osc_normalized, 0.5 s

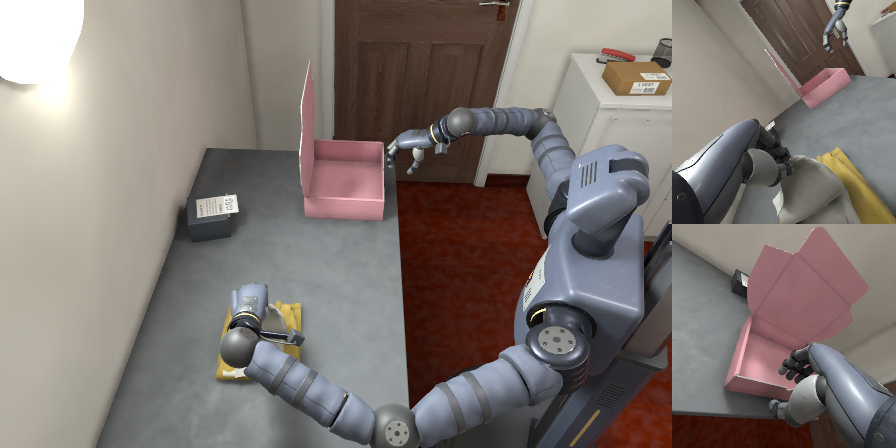R 524 -287 965, 17 0 -99, 98 1 17, 39, tips 15 20 124, 21 74 125, 4 74 125, -13 75 122, -28 76 109. L 668 271 928, 19 -42 -89, -36 81 -46, 0, tips 14 -38 125, 20 -51 126, 4 -49 125, -13 -47 122, -27 -49 109. Base. Camera 255 853 1879, 27 -66 -70, -92 -39 1

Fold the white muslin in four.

[0.000, 0.000, 0.000, 0.000, 0.000, 0.000, 0.18, 0.000, 0.000, 0.000, 0.000, 0.000, 0.000, 0.000, 0.000, 0.000, 0.000, 0.000, 0.000, 0.000, 0.000, 0.000, 0.008, -0.027, 0.039, 0.016, 0.007, 0.000, 1.00, 0.000, 0.000, 0.000, 0.000, 0.000, 0.000, 0.000, 0.000, 0.000, 0.000, 0.000, 0.000, 0.000, 0.000, 0.000, 0.000, 0.000, 0.000]
